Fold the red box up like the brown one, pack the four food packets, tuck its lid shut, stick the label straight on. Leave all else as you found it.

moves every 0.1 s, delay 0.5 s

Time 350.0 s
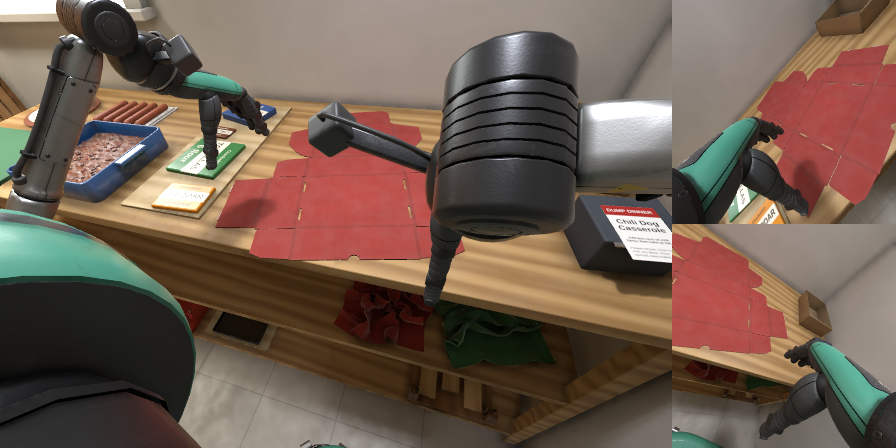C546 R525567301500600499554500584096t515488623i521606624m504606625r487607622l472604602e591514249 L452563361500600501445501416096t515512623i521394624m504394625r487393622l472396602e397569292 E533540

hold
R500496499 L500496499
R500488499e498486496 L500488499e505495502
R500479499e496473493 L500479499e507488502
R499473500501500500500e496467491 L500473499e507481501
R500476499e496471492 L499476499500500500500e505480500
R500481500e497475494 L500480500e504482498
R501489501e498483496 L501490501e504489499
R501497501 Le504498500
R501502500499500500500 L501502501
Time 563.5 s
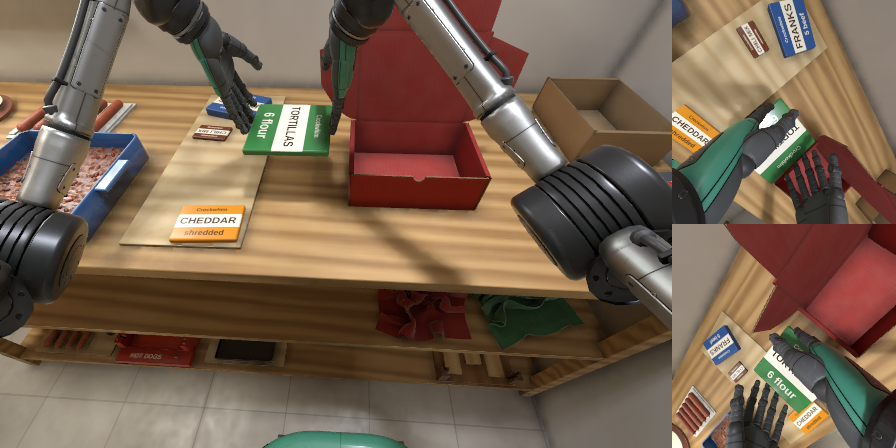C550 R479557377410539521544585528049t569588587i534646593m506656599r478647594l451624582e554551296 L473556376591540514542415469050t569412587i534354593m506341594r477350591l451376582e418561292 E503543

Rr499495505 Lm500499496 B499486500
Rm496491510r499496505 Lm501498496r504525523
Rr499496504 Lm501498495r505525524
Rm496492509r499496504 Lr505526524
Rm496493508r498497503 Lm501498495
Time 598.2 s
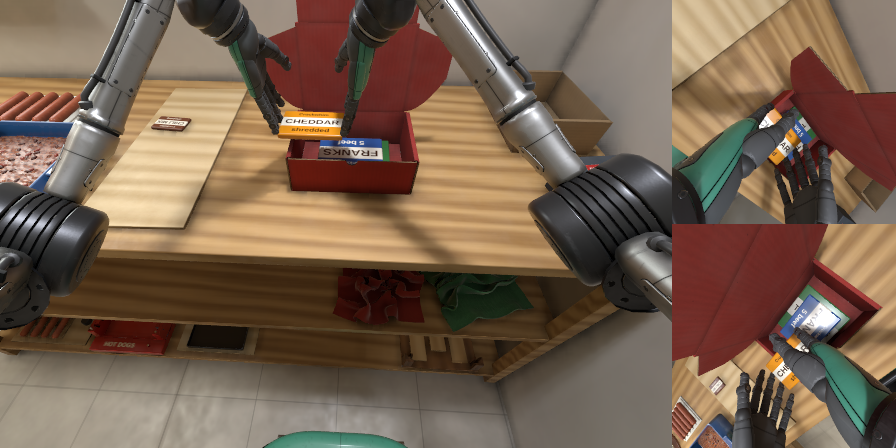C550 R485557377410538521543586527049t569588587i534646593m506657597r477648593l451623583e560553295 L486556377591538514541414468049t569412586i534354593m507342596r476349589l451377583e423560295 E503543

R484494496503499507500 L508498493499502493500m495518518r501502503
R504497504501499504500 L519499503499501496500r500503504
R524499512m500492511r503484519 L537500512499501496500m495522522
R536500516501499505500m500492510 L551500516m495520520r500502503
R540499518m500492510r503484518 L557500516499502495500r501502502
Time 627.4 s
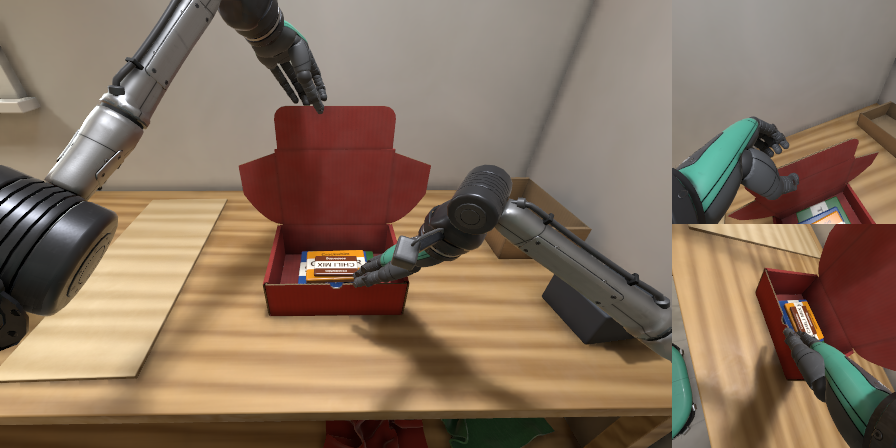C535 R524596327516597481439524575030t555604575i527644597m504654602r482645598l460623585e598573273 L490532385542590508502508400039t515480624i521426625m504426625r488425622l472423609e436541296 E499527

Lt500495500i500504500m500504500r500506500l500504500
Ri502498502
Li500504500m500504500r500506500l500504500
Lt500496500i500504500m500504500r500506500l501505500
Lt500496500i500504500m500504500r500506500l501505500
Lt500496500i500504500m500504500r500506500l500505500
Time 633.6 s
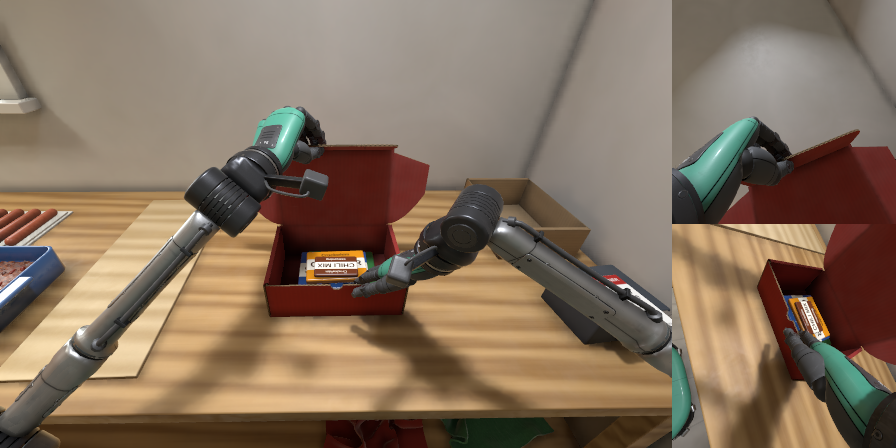C535 R524599327516597482439524576030t555604575i526643596m504654602r482645598l460623585e598574273 L490545372541549577500584446000t515462625i520448624m504447625r487446622l472448609e416586272 E499527

L501517505t501504499r501496497l500490499
L501503503i502496501r502498498l501494500
L500488501496500499500t500501500m501500500r501501498l501499500
Ri500499502 L500478503495500500500t500499500r501502499
L500476506495500500500m501502500r500502499l500501500
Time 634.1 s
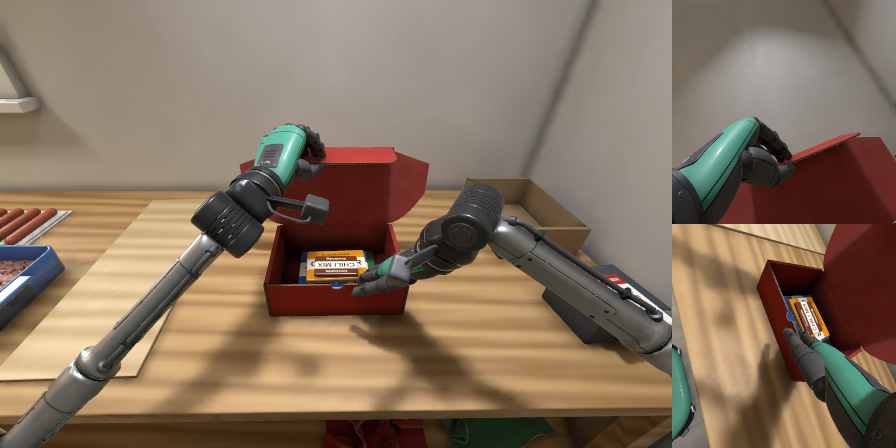C535 R524599327515597482439524576030t555604575i526644597m504654602r482645598l460623585e598574273 L490551372541547578500586449010t514467625i519443624m504440625r486438623l472442610e417590268 E499527

L500476510495500500500r500502500
R500499500 L500476509496500500500m500501500r500502501
R501489499i500497503 L500476500497500500500
R501477499i500497504 L500476488
R500468499i500499501 L500475480499500500500e494490505
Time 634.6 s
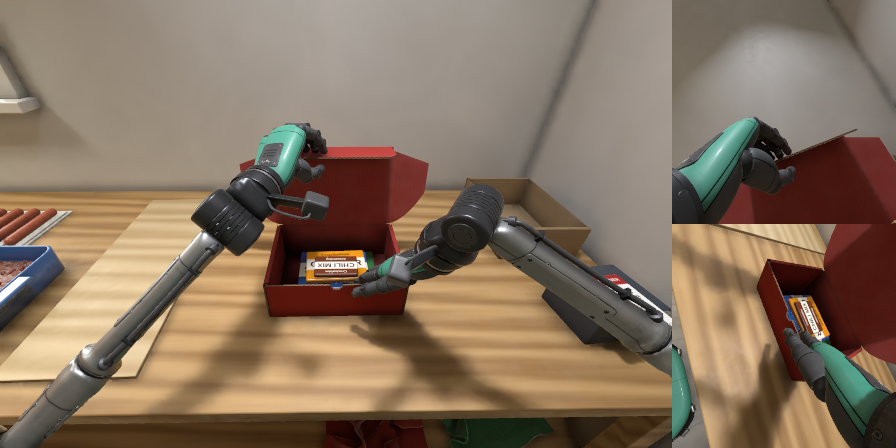C535 R524599327515597481439524576030t555604575i527644596m504654602r482645598l460623585e598574272 L490549372542549577501584446018t515470624i521438625m504436625r488435621l473434609e416587270 E499527

R499469500i500501499 L499476480e494490504
R499480500 L499485488e497493503
Ri500500499 Le500497501
hold
L500500500
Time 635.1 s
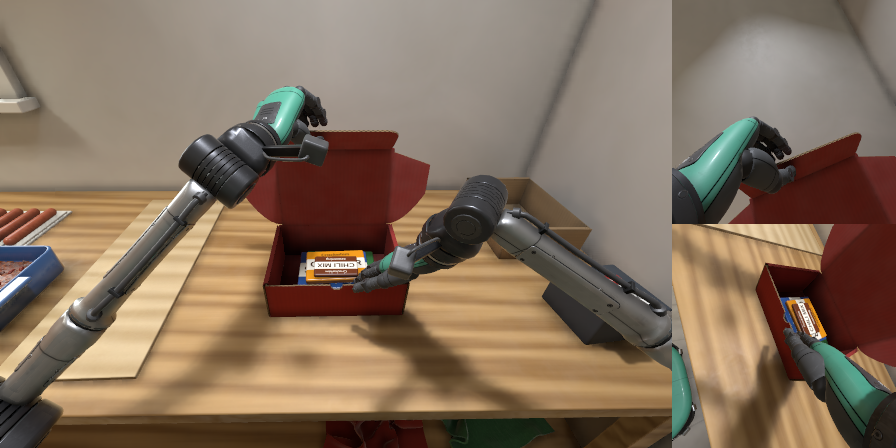C535 R524595327516597481439524575029t555604575i527642598m504654602r482645598l460623585e597572273 L490537373542554573501581441017t515469624i521438625m505437625r488437621l472435609e416579277 E499527

R500500500i500503495 L500500499
R506494507500504505500 L491502500496500497500t500506500i500494500m499494500r499494500l500494500
R518484520499511513500 L474505502489501492500t500512500i500488500m499488500r500490500l500489500
R528477531499516519500 L460508503484501488500t500513500i500487500m500487500r500490500l500487500
R531475534499518522500 L456509503483502487500i500491500r500490500
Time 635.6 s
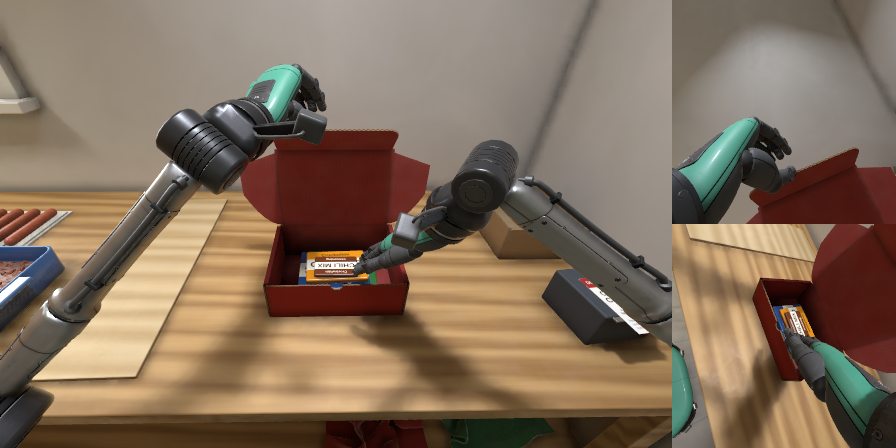C535 R524587327516597481439524575028t555604575i527639602m504654602r482645598l460623585e596570277 L490531368542554573501580440017t515469624i521438625m505437625r488437621l472435609e415576278 E499527

R531475534499518522500i500499500 L456510503483502488500r500494500
R531475534499518522500i500503496 L456510504482502488500
R531475534499518521500 L457511504482501487500e477491488
R531476533499518521500 L457513505482501487500
R530476533500518522500 L457515505482502487500
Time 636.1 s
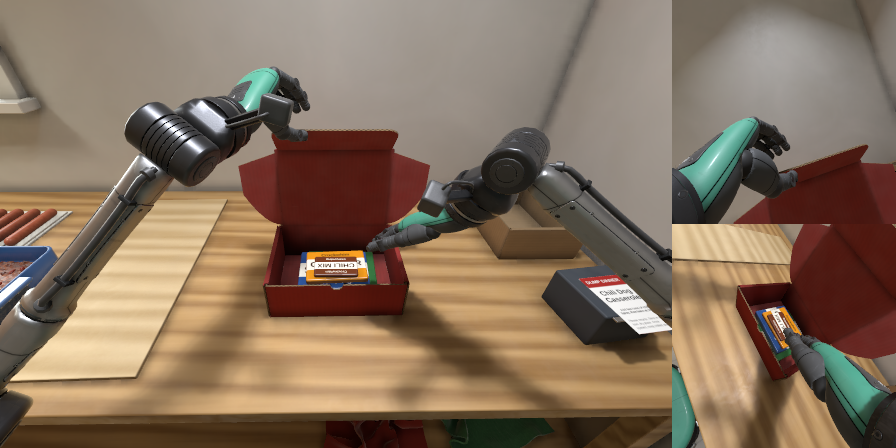C535 R531580335495598479448515584029t555604575i526641601m504654602r482645598l460623585e601569273 L480533368549559564509570429040t515480624i521426625m504426625r488427622l473423609e407576274 E499527

R529476534500518522500 L458515506483502487500
R529477534499519522500 L458516506483502488500
R529477534499519521500i500499500 L459517507483502488500
R528477534499518521500i501503496 L459518507482502488500
R528477534499518521500 L460519507482502487500
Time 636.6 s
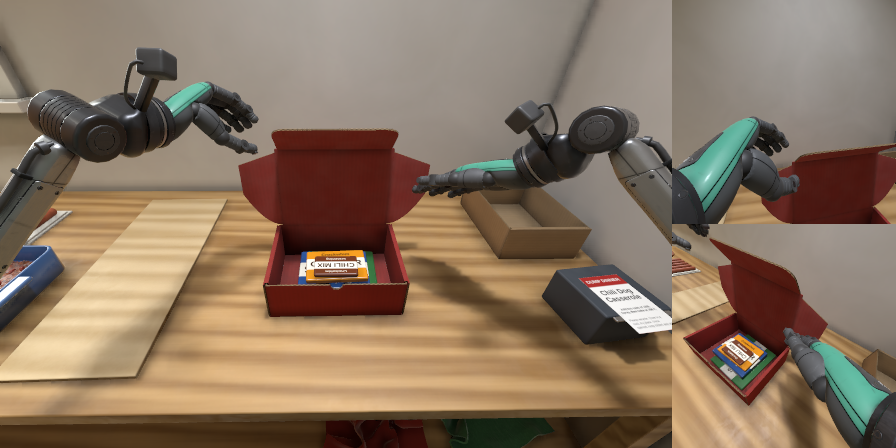C535 R545567353453587485473502596029t555604575i526641601m504654602r482645598l460623585e603569270 L459539369565563543519542411044t515483624i521424625m504423625r488423622l473421609e397572268 E499527

R522482527499514517500 L468514505486501490500
R511490514500508509500 L483507503
hold
Ri500499500
R500500499i500503496 L501500499500500500500
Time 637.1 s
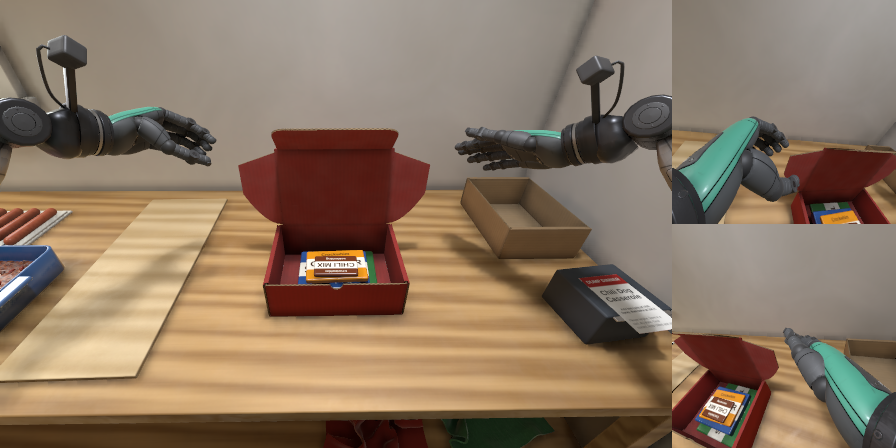C535 R557556369425566502502499600028t555604575i526639603m504654602r482645598l460623585e601569272 L440547371578558524521513403044t515483624i521424625m504423625r488423622l473421609e394570266 E499527

Ri500503496
Ri500504496 L500500500
Rt511493504i499498502m500497503
Rt523468520i497486512m500487512r501494506l500499502
Rt514437539i496477519m500470520r503484514l503494507
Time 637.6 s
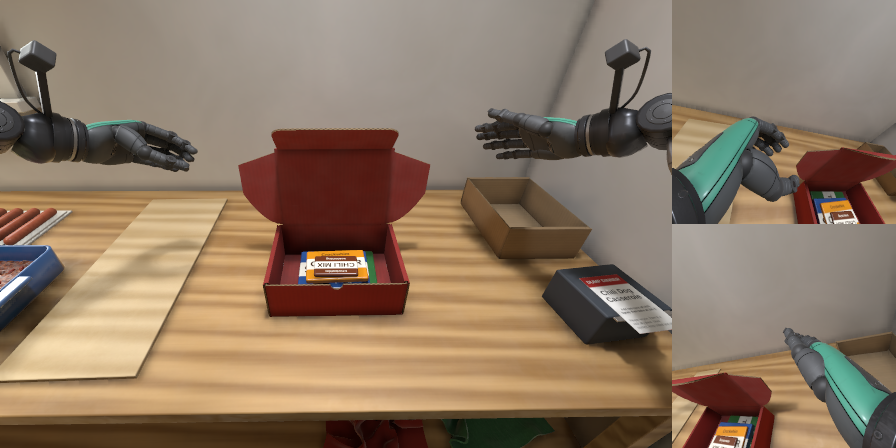C535 R562550377416553512515501599028t555604575i526639602m504654602r482645598l460623585e600569274 L432550373583553517521499402044t515483624i521424625m504423625r488423622l473421609e394569267 E499527

Rt480414546i496469520m500465519r504478517l508488513
Rt442412532m500469512r504475516l510486513
Rt449445515m500481505r502484509l507491508
Rt465469499m500490501r501485506
Rt487488497r500490503l502495503
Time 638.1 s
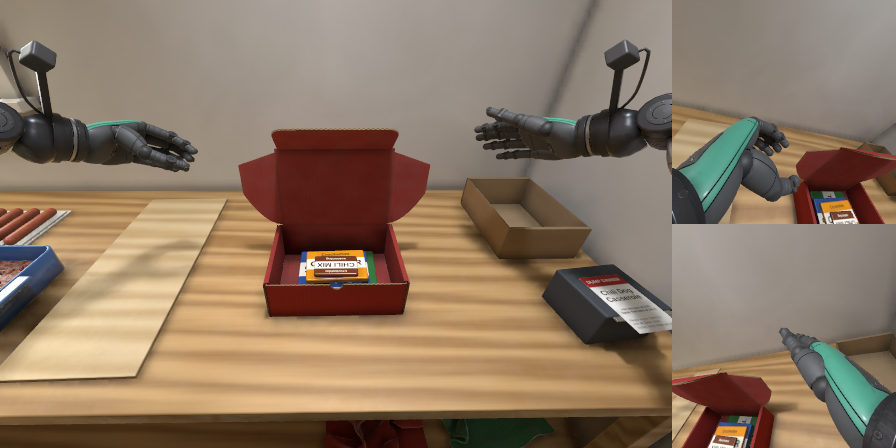C535 R562550377416553512515501599037t572588585i524633608m504646609r483642601l461623586e600569274 L432550373583553517521498402044t515483624i521424625m504423625r488423622l473421609e394569267 E499527

R499500500t493500499i500497501m500495500r500490502l502495503 L501500500
R496502502t497509500i500491501m500491500r500489501l502493504 L504502502
R491504504t498514500i500488501m500487500r500487500l500492504e499500501 L508504504
R489505505t499512500i500487500m500488500r500488500l500489504 L510505506
R489505505t500512500i500488500m500488500r500489500l500490504 L511505506
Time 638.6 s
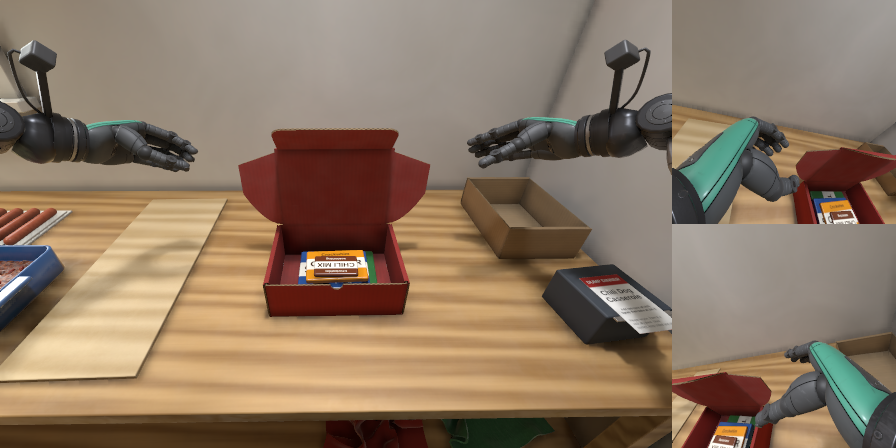C535 R562551377416553512515501599096t520492625i521606624m504607625r487611620l470607601e600569274 L432550373583553517521498402044t515483624i521424625m504423625r488423622l473421609e394569267 E499527

R489505505t500514500i500488500m500488500r500488500l500492502 L511505506
R489505505i500487500m500488500r500488500l500493501 L511505506
R489505505t500504500i500495500m500489500r500489500l500496500 L510505506
R489505505t500502500i500495500m500495500r500495500l500497500 L510505506
R489505505t500499500i500499500m499500500r500497500l500495500 L511505506
